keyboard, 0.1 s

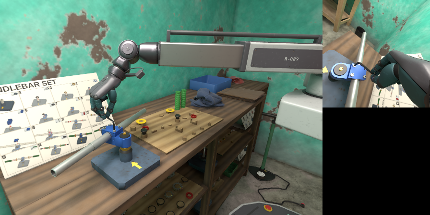R -190 260 600, -5 100 7, -75 1 -66, 0, tips 16 39 122, 24 54 121, 8 54 122, -8 29 64, -17 31 57. Base. Camera 433, 1 36 93, 100 -2 0

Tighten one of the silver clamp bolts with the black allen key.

> s1 q1 x1
